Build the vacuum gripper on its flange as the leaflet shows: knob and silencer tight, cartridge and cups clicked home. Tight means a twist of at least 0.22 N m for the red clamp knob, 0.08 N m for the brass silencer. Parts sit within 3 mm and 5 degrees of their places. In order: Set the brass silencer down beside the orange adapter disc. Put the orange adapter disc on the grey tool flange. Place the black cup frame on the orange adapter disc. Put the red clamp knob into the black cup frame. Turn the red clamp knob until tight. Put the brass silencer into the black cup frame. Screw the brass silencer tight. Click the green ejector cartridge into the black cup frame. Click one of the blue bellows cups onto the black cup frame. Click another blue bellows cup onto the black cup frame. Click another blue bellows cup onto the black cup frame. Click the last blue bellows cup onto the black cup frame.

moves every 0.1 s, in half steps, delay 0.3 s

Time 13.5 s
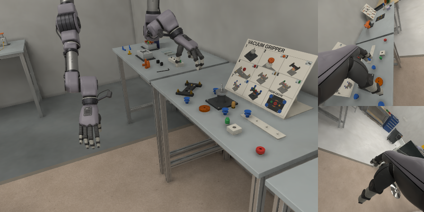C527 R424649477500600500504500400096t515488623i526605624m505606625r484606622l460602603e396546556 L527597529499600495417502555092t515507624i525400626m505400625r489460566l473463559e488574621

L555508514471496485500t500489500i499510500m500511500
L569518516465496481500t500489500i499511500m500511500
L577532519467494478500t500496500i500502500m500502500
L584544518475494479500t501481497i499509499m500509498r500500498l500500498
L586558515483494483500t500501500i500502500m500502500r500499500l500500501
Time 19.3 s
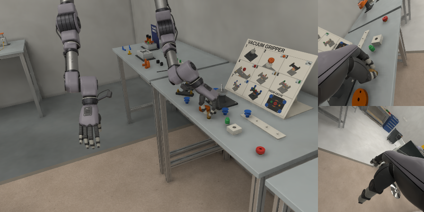C527 R424649477500600500504500400096t515488623i526605624m505606625r484606622l460602603e396546556 L547652514500600500411500546009t515466624i521445625m505440624r488457556l472460551e506570598

hold
L500506504502502499500t500494499i500501500m500503499
L501502502502504499500t500500501i500501500m500501500
L500502500t500501500i500499500m500499500
hold
Lt500500499i500498500m500499500
L501500502t500501500i500498500m500499500
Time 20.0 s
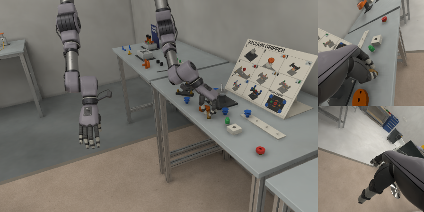C527 R424649477500600500504500400096t515488623i526605624m505606625r484606622l460602603e396546556 L547652514500600500412500548010t515467625i521444625m505440625r488457556l472460551e506570598

L501494502t500505500i501494500m500495500r500500501
L500486504497500499500t500510500i501488501m500490500r500502505l500501504
L501478515492504497500t500512500i501486501m500488500r500503506l501502506
L499474531489506494500t500512500i501486500m500488500r500502507l501502506
L496480553488510493500t500511500i501488500m500489501r500501505l500501504
L493490570487512491500t500511500i501488500m500489501r500500504l500500503
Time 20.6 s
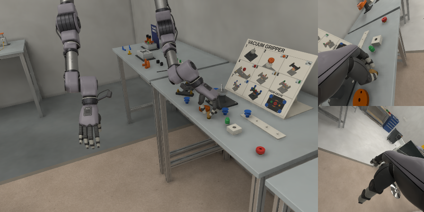C527 R424649477500600500504500400096t515488623i526605624m505606625r484606622l460602603e396546556 L547651514500600500412500548022t515472624i522437625m505434625r488458557l472460551e506570599

L493502580493514494500t500511500i501489500m500489500l500500502
L495510580499514498500t500511500i501489500m500489500
L497518559508512503500t500511500i501489500m500489500
L499524540512508507500m500494500
L500520518513506509500t500504500
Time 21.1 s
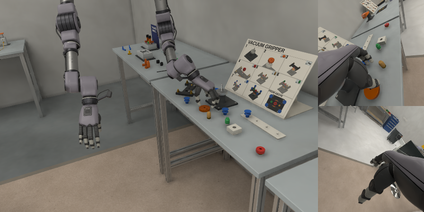C527 R424649478500600500504500400096t515488623i526605624m505606625r484606622l460602603e396546556 L547647530505599490418510556063t515492624i524415625m505413625r489460565l473462559e507574625

L501514506512502507500
L500508500
hold
hold
hold
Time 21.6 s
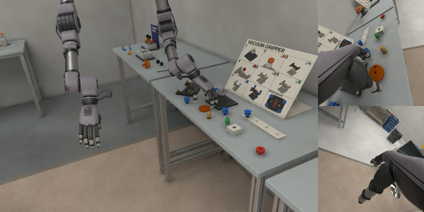C527 R424649477500600500504500400096t515488623i526605624m505606625r484606622l460602603e396546556 L546652538500600500421500561081t515501624i525406625m505406625r489460566l473462559e508574627

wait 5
L501500502
L503500501
hold
hold
hold
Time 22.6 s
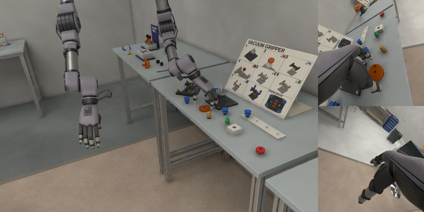C527 R424649477500600500504500400096t515488623i526605624m505606625r484606622l460602603e396546556 L546652538500600500421500561081t515501624i525406625m505406625r489460566l473462559e509574627

L498506501t500497500i500501500m500502500
L498514501t500494500i500505500m500505500
L497520499t500491500i499508500m500508500
L499520498t500489500i499510500m500510500
L500516500t500489500i499511500m500511500
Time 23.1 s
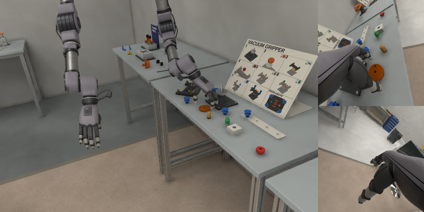C527 R424649477500600500504500400096t515488623i526605624m505606625r484606622l460602603e396546556 L546653538500600500420500561076t515499624i525407625m505408625r489460566l473462559e508574626

L501510502t500489500i499511500m500511500
L500506500t500497500i500501500m500501500
Lt500493499i500502499m500502499r500500498l500500499
Lt501487499i500503500m500503499r500500497l500500497
Li500505500
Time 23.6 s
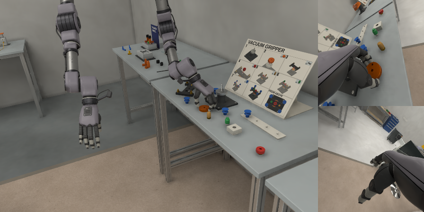C527 R424649477500600500504500400096t515488623i526605624m505606625r484606622l460602603e396546556 L546656538500600500421500561052t515487624i523420626m505421625r489460566l473462559e508574624

Lt501487499i499507500m500507499r500500497
Lt501487498i499508499m500508499r500500497l500500498
Ll500500498
L499500503r500499497l500500498
L499494503l500499498
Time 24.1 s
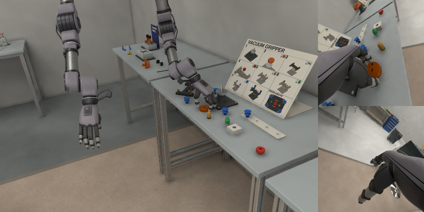C527 R424649477500600500504500400096t515488623i526605624m505606625r484606622l460602603e396546556 L546657538500600500421500561050t515485624i523420626m505420625r489460562l473462556e508574624

L499486503
L500468500m500506499r500499498l500499498
L502452499
L508436503
L517424508502502499500r500499499l500499499
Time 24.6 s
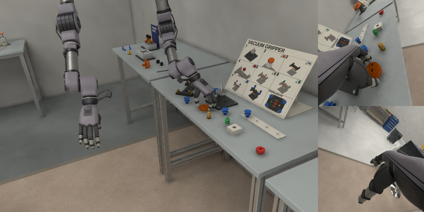C527 R424649477500600500504500400096t515488623i526605624m505606625r484606622l460602603e396546556 L546653538500600500421500561050t515486624i523421625m505421625r488459558l473461553e508574626

L533418518502504499500
L548416528500506500500
L567418539500508500500
L576426544500510500500
L574446540500510500500
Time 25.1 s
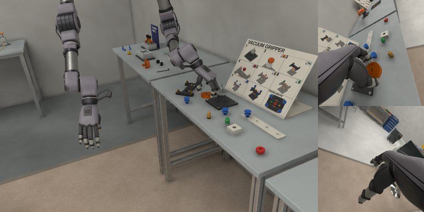C527 R424649477500600500504500400096t515488623i526605624m505606625r484606622l460602603e396546556 L552635541500600500422500563050t515486624i523421625m505421625r488457556l472460551e516572636

L563472535500508500500
L543500526501506502500
L530516517
L515520508500502500500
L506516504
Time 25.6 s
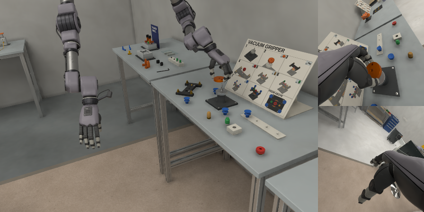C527 R424649477500600500504500400096t515488623i526605624m505606625r484606622l460602603e396546556 L568623550500600500427500568050t515486624i523421625m505421625r488457556l472460551e537562647

L501508502
L500504500
hold
hold
hold
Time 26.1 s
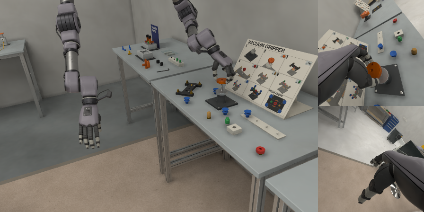C527 R424649477500600500504500400096t515488623i526605624m505606625r484606622l460602603e396546556 L571627552500600500428500569050t515486624i523421625m505421625r488457556l472460551e540560648

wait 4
L497502499501498502500
hold
L497504499501500502500
L500504500
L500506500
L500506500
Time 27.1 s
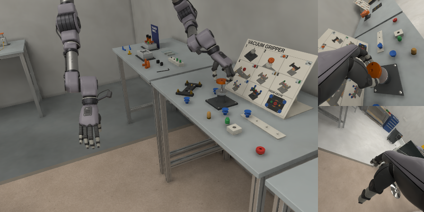C527 R424649477500600500504500400096t515488623i526605624m505606625r484606622l460602603e396546556 L570627552499600500427499568050t515486624i523421625m505421625r488457556l472460551e540560648

L500506500
L502506499
L502506499
L500508500
L500508500
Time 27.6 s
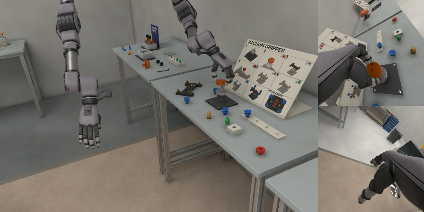C527 R424649477500600500504500400096t515488623i526605624m505606625r484606622l460602603e396546556 L570629552499600501427499569050t515486624i523421625m505421625r488457556l472460551e539561647

L500510500
L500510500
L500512500
L500512500
L500510500
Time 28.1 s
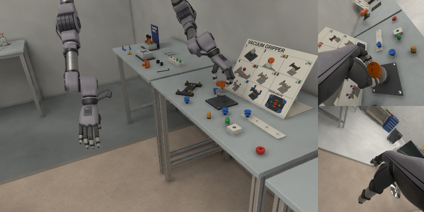C527 R424649477500600500504500400096t515488623i526605624m505606625r484606622l460602603e396546556 L571631551499600500427499569050t515486624i523421625m505421625r488457556l472460551e538561646

L500510500
L500510500
L500512500
L500512500
L500512500
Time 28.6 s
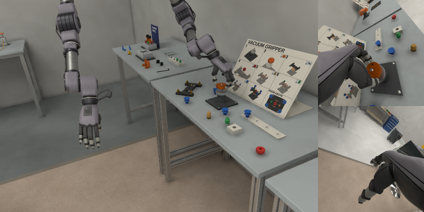C527 R424649477500600500504500400096t515488623i526605624m505606625r484606622l460602603e396546556 L571634552499600501427499569050t515486624i523421625m505421625r488457556l472460551e536563645

L500512500
L500510500
L500508500
L500506500
L500506500
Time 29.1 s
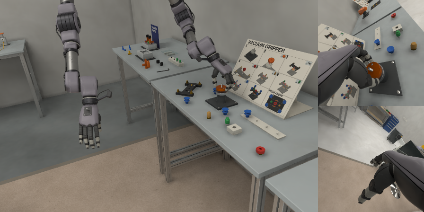C527 R424649477500600500504500400096t515488623i526605624m505606625r484606622l460602603e396546556 L571637552499600500427499569050t515486624i523421625m505421625r488457556l472460551e535564644

L500504500
hold
Lt502486499
hold
hold
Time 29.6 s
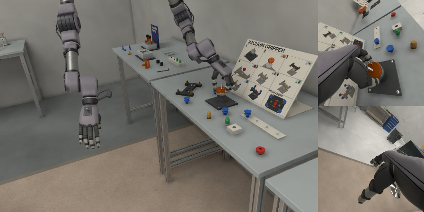C527 R424649477500600500504500400096t515488623i526605624m505606625r484606622l460602603e396546556 L571639552499600500427499569050t515486624i523421625m505421625r488457556l472460551e534564644

L500502500t501493499i500503500m500503499
L500502500500504500500t499500500i500501500m500501500
Lt499501500i500499500m500499500
hold
Lt500500499i500499500m500498500
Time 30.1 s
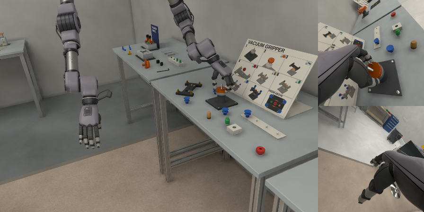C527 R424649477500600500504500400096t515488623i526605624m505606625r484606622l460602603e396546556 L571639552499600500427499569051t516486625i523420625m505421625r488457556l472460551e534564644

L500498500t500501500i500499500
L500492500t500505500i501495500m500495500
L500482500t500508500i501492500m500492500r500502504l500501504
L500464500r500501505l501502505
L499450503r500501505l501502506
L490448516495498494500r500501506l500501504
